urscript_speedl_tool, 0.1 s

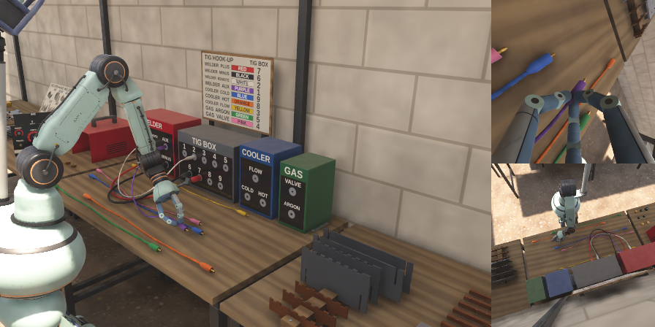R -229 713 1435, 45 74 -51, -38 -35 -85, 7, tips 0 -12 145, 9 5 145, -11 8 146. Base. Camera 782, 0 33 94, 100 -1 0

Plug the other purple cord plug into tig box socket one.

speedl(in_tool([0.004, -0.006, -0.019, 0.00, 0.00, 0.00]), a=5)
rq_move(255)
set_thumb([0.000, 0.000, 0.000])
set_index([0.000, 0.000, 0.000])
set_middle([0.000, 0.000, 0.000])
set_base([0.000, 0.000, 0.00])
